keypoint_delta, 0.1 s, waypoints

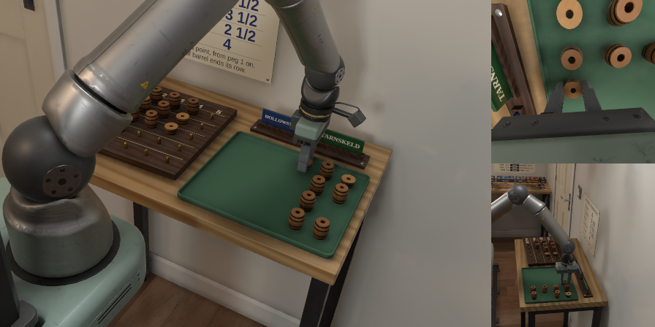R 192 640 895, 0 100 0, -40 0 -92, 29. Base. Camera 1526, 6 59 81, 100 -9 0

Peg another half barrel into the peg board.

R497475500489500475512500527 B500501500
